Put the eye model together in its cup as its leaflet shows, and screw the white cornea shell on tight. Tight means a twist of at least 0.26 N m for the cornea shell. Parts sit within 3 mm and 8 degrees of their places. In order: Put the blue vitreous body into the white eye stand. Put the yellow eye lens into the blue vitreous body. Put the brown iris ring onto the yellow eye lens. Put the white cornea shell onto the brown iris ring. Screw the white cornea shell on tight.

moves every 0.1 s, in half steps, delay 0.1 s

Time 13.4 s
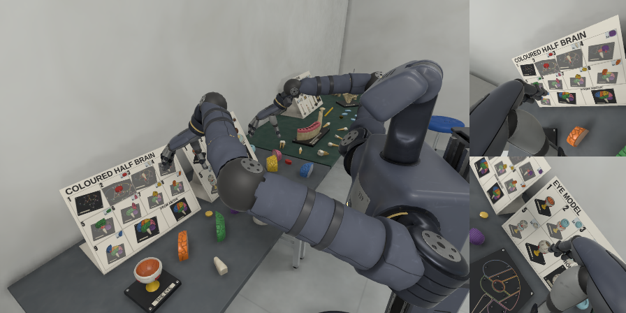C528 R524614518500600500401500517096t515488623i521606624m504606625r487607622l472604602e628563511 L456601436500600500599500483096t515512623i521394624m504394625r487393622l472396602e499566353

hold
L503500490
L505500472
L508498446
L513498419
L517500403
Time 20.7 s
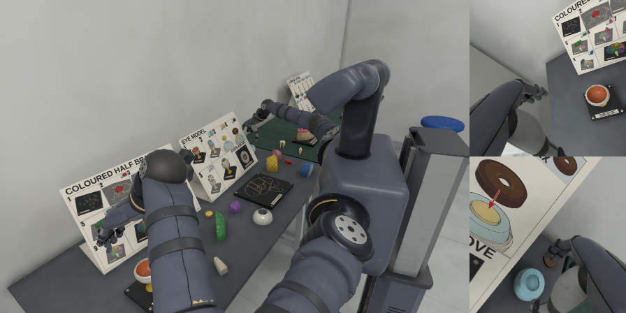C528 R511658603500600499417501555070t515504624i524589625m506589625r490540566l479539560e583612532 L444601357500600500594500466096t515512623i521394624m504394625r487393622l472396602e492585279

R500506500
hold
hold
hold
hold
R502510499
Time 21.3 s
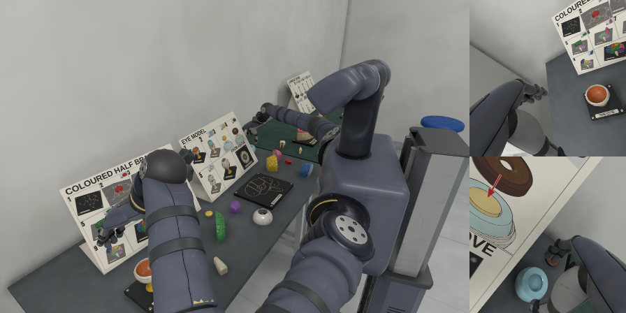C528 R511660604500600500417500556070t515504624i524589625m506589625r490540566l479539560e583612531 L444601357500600500594500466096t515512623i521394624m504394625r487393622l472396602e492585279

R504524499
R504534501
R502540501t500505500i500495500m500496500
R500532500t500506500m500495500
R500522500t500506500i500495500m500495500
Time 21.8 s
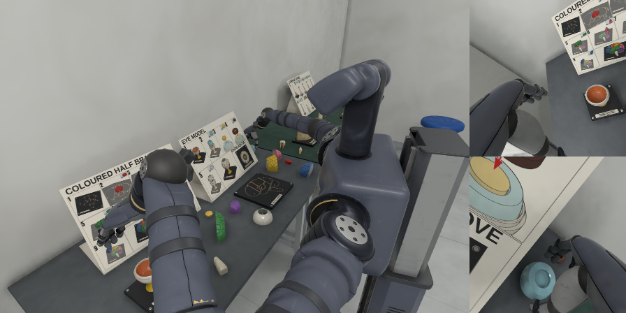C528 R512668604500600500417500556063t515508624i524586625m506586625r490540566l479539560e583615531 L444601357500600500594500466096t515512623i521394624m504394625r487393622l472396602e492585279

R500508500t500505500i500495500m500495500
Rt499500500i500495500m500495500
Ri500495500m500495500
Rt500502500i500499500m500499500
Rt501510500i500498500m500499500r500500498l500500499
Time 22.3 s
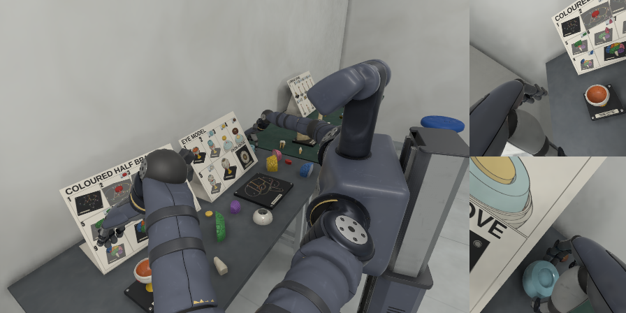C528 R512669604500600500417500556058t515508624i524581625m506581626r490540566l479539560e583615531 L444601357500600500594500466096t515512623i521394624m504394625r487393622l472396602e492585279

Rt502516499i500496500m500497499r500500497l500500497
Rt501517499i499494500m500494499
Ri499492499m500492498r500500497l501500497
R500498500i499491499r500500497l501501497
R500482500500498500500
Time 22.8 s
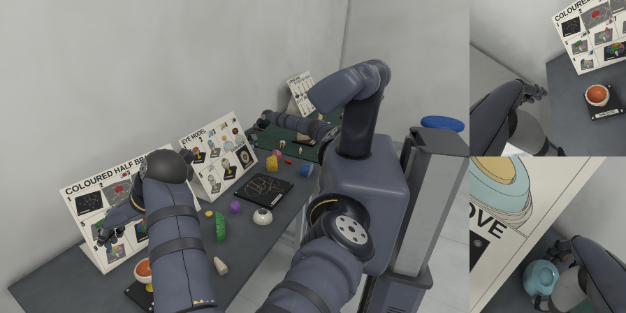C528 R512669603500600500417500556055t515512624i524582625m506581625r490540562l479539556e583615531 L444601357500600500594500466096t515512623i521394624m504394625r487393622l472396602e492585279

R500460500t501515498r500500497l500500498
R500422500500496500500r500500497l500500498
R501392498500494500500
R501374496500492500500m500493499r500501497l500501498
R503372488500492500500
